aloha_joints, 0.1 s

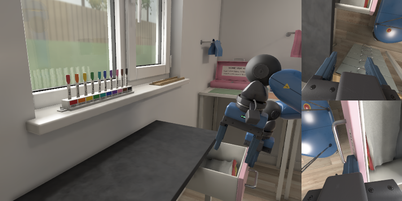R joints -37 -21 110 -6 -82 -53, 290 -85 734, 16 0 -99, 99 0 16, 0. L joints -3 -21 140 -1 -107 -88, 328 205 903, 22 0 -98, -98 1 -22, 71. Torso joints 686. Base. Camera 260 771 1163, 48 -84 -23, -87 -50 0
[-0.054, -0.360, 2.442, -0.015, -1.866, -1.531, 0.76, -0.642, -0.372, 1.922, -0.098, -1.425, -0.918, 0.00, 0.686, 0.000, 0.000, 0.000]

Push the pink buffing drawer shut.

[-0.055, -0.356, 2.438, -0.015, -1.868, -1.531, 0.76, -0.586, -0.323, 1.881, -0.111, -1.394, -0.971, 0.00, 0.686, 0.000, 0.000, 0.000]
